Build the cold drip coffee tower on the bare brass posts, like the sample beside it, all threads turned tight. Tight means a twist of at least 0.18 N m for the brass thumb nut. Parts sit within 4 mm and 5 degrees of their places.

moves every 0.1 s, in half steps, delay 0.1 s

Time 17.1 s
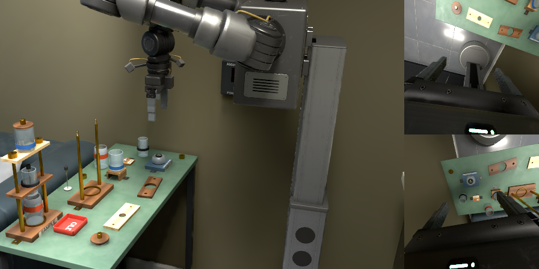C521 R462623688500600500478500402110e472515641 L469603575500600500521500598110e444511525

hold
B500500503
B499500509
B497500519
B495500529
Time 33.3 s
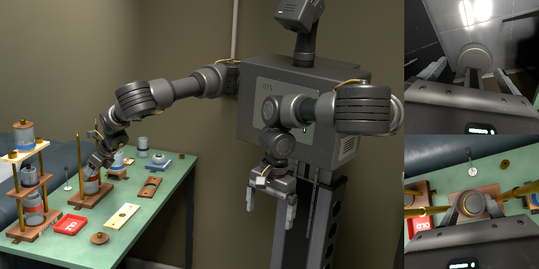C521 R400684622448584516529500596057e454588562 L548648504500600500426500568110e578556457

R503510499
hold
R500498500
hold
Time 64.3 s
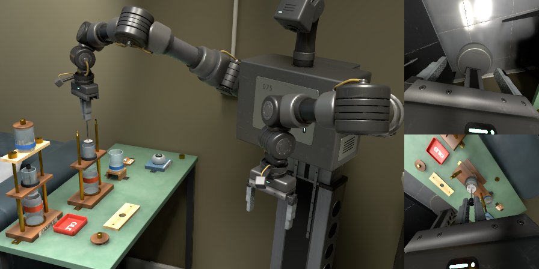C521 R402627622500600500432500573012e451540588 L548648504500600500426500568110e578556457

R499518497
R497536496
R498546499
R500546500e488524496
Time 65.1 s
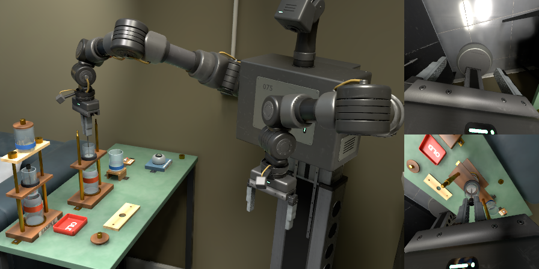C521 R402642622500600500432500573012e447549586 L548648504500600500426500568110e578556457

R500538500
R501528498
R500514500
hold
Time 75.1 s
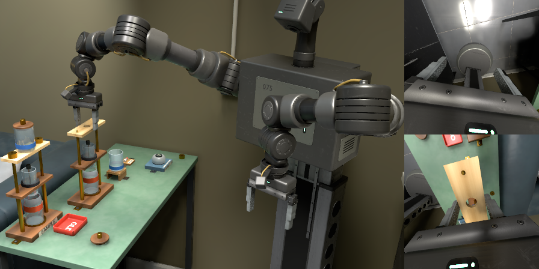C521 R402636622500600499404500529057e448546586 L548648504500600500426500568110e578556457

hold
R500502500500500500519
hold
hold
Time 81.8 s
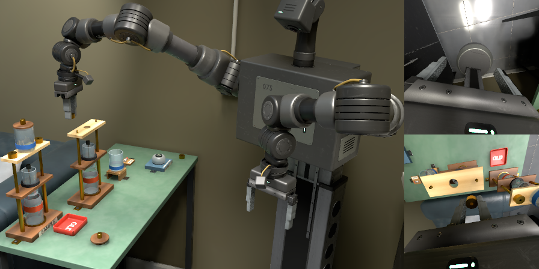C521 R392621612499600500482500402026e451538591 L548648504500600500426500568110e578556457

R520544483498494499500
R504538496
R499520502500500500500
R501506503
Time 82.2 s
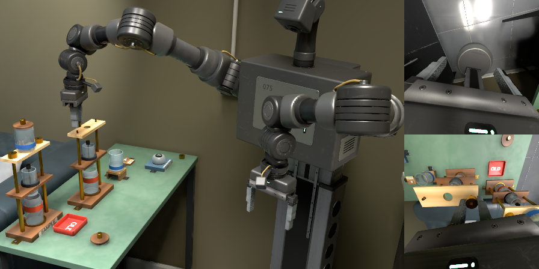C521 R397628607500600499490499401026e453541583 L548648504500600500426500568110e578556457

hold
hold
hold
R498504499
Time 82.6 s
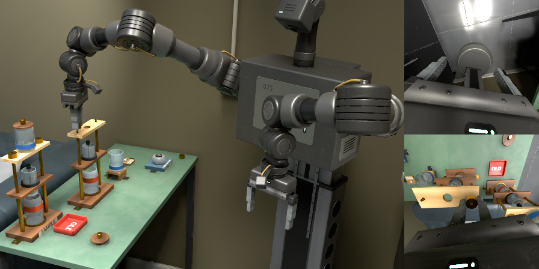C521 R398628607500600500490500401026e453542582 L548648504500600500426500568110e578556457

R500508500
R500508500
R500508500
R500508500
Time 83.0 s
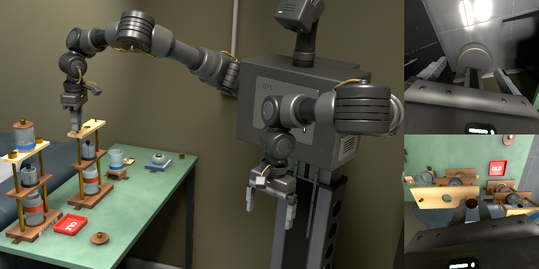C521 R397630607500600500490500401026e452542582 L548648504500600500426500568110e578556457

R500510500
R500510500
R503508499
R503504499
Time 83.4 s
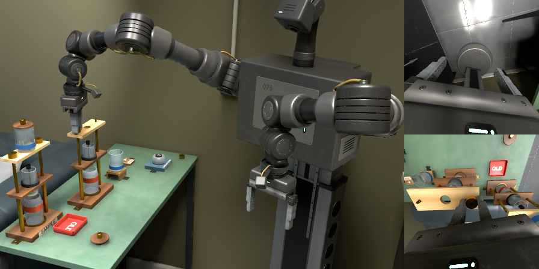C521 R397632607500600500490500401026e452544582 L548648504500600500426500568110e578556457

hold
R500498500
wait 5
R500498500500546500500
R500500500500592500500
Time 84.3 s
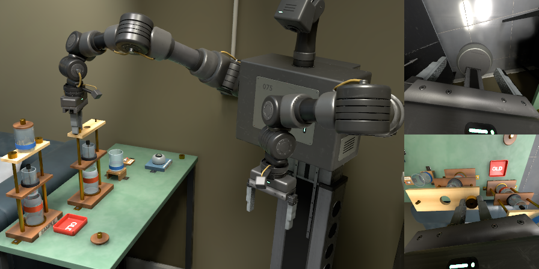C521 R397632607500600500490500401026e451544582 L548648504500600500426500568110e578556457

R502500501500612500500
R502500501500614500500e505472521
R502500501498612499500
R502500501498612499500
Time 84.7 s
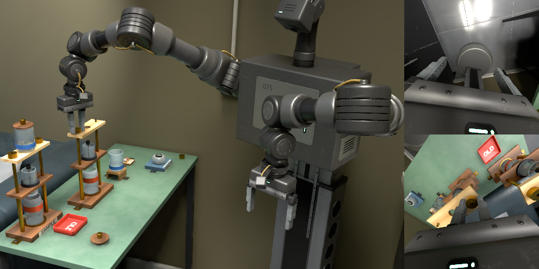C521 R397632607500600500424500435026e453540584 L548648504500600500426500568110e578556457

R502500501500612500500
R502500501500610500500e505474525
R502500501498612499500
R502500501498614499500
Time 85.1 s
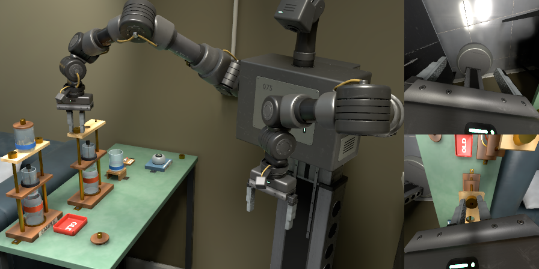C521 R397632607500600500401500512026e453535589 L548648504500600500426500568110e578556457

R504500502498614499500
R504500502500612500500
R504500500501612498500
R504500500498606499500
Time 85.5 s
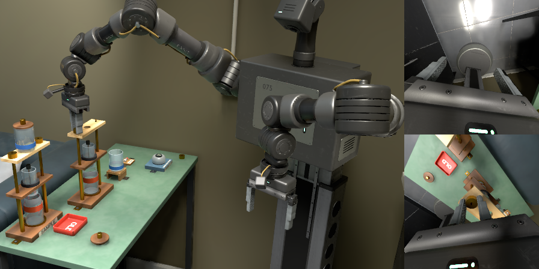C521 R397633607499600500443500582026e454530594 L548648504500600500426500568110e578556457

R504500500498582499500
R504498500499552497500e499498506
R504498500499540497500
R504498500500536500500e499504493
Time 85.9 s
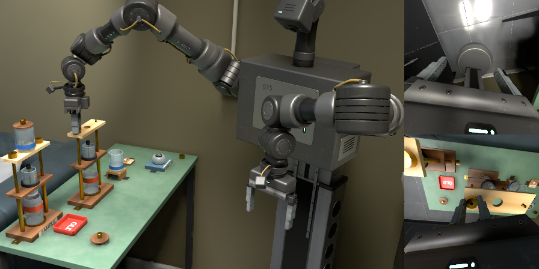C521 R397633607500600500501500600026e454528598 L548648504500600500426500568110e578556457

R504498500500536500500
R504498500500542500500
R504498500498568499500e499500502
R504500500498596499500e498504495
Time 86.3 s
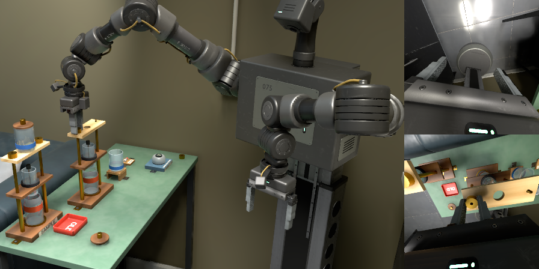C521 R397633607499600500530500595026e454528598 L548648504500600500426500568110e578556457

R504500500500608500500e500504496
R503500499500612500500e500500504
R503500499498612499500e498500504
R503500499498610499500e498500499
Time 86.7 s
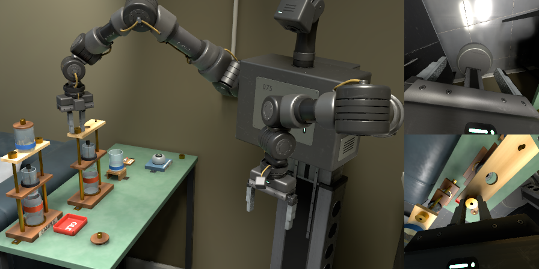C521 R397633607499600500588500548026e454529598 L548648504500600500426500568110e578556457

R503500499498612499500e500500500
R503500499500606500500e500502500
R503498499500566500500
R503498499498524499500
